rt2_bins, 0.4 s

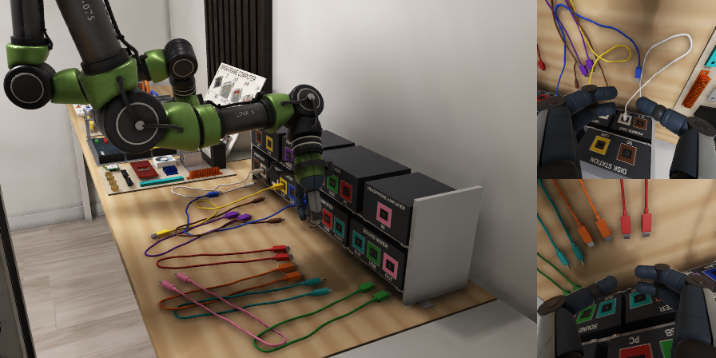R 508 -253 864, 5 0 -100, 30 96 1, 21, tips 0 -20 129, 12 18 131, -12 18 131. L 409 155 925, 17 -24 -95, 5 97 -24, 23, tips 0 21 129, 12 -19 130, -12 -19 131. Base. Camera 46 -1033 1305, 40 85 -36, 90 -43 0

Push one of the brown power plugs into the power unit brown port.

0 128 131 129 127 128 128 211 128 128 128 128 128 128 128 128 128 128 131 128 127 128 128 208 128 128 128 128 128 128 128 128 128 128 209 128
